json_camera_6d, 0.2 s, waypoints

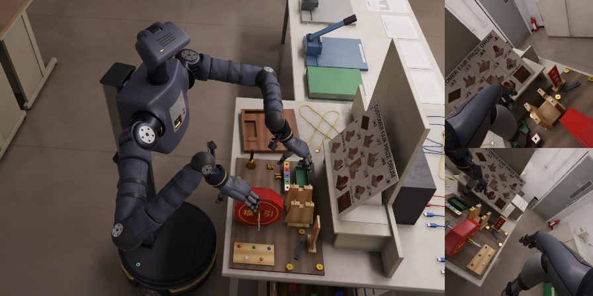R 46 174 1389, -2 69 73, 100 5 -2, 96, tips 15 -12 123, 21 106 124, 4 106 125, -13 107 122, -28 104 102. L 280 71 1662, -2 69 73, -95 -24 20, 81, tips 15 12 123, 17 -106 124, 4 -61 109, -12 -63 114, -26 -77 109. Base. Camera 1535, 2 -69 -73
{"right": {"position": [0.046, 0.174, 1.389], "rotation": [0.049, -0.724, 0.688, 0.999, 0.048, -0.021], "gripper": 0.096, "thumb": [0.015, -0.012, 0.123], "index": [0.021, 0.106, 0.124], "middle": [0.004, 0.106, 0.125], "ring": [-0.013, 0.107, 0.122], "little": [-0.028, 0.104, 0.102]}, "left": {"position": [0.280, 0.071, 1.662], "rotation": [-0.307, 0.687, -0.659, -0.951, -0.235, 0.199], "gripper": 0.081, "thumb": [0.015, 0.012, 0.123], "index": [0.017, -0.106, 0.124], "middle": [0.004, -0.061, 0.109], "ring": [-0.012, -0.063, 0.114], "little": [-0.026, -0.077, 0.109]}, "base": [0.000, 0.000, 0.000]}

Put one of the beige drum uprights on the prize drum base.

{"right": {"position": [0.047, 0.174, 1.389], "rotation": [0.049, -0.724, 0.688, 0.999, 0.048, -0.021], "gripper": 0.096, "thumb": [0.015, -0.012, 0.123], "index": [0.021, 0.106, 0.124], "middle": [0.004, 0.106, 0.125], "ring": [-0.013, 0.107, 0.122], "little": [-0.028, 0.104, 0.102]}, "left": {"position": [0.280, 0.071, 1.663], "rotation": [-0.308, 0.687, -0.658, -0.951, -0.236, 0.199], "gripper": 0.071, "thumb": [0.015, 0.012, 0.123], "index": [0.016, -0.106, 0.124], "middle": [0.006, -0.043, 0.079], "ring": [-0.010, -0.039, 0.070], "little": [-0.022, -0.040, 0.063]}, "base": [0.000, 0.000, 0.000]}
